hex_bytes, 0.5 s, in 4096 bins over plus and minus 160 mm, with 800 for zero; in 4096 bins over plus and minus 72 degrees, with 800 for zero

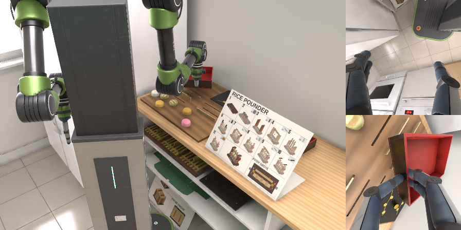R 118 843 1583, 8 83 56, 12 -56 82, 1, tips 0 -8 143, 12 10 147, -12 10 147. L -489 864 1195, -3 97 25, 12 25 -96, 126, tips 0 75 145, 12 -74 147, -12 -74 147. Base. Camera 987, -1 56 83, 100 2 0

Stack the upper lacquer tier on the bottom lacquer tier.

84D63D7167C5615A7AFFF8008008008008008008008008007FC803800800800800000800800800800800800800800800800800800
